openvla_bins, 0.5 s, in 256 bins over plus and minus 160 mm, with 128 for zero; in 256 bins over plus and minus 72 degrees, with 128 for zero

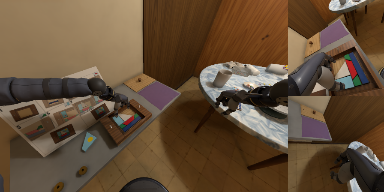R 356 63 447, 0 73 68, -1 -68 73, 15, tips 15 26 124, 15 68 125, 7 44 74, -10 40 66, -21 39 59. L -124 86 556, -4 83 55, -58 43 -69, 51, tips 15 -2 125, 15 -93 126, 6 -44 74, -10 -40 66, -21 -39 60. Base. Camera 524, 0 -73 -68

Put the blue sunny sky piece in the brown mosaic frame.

128 128 128 128 128 128 40 128 128 128 128 128 128 128 128 128 128 128 128 128 128 128 95 140 101 129 188 168 162 128 128 128 128 127 127 128 128 128 128 128 128 128 128 128 128 128 128
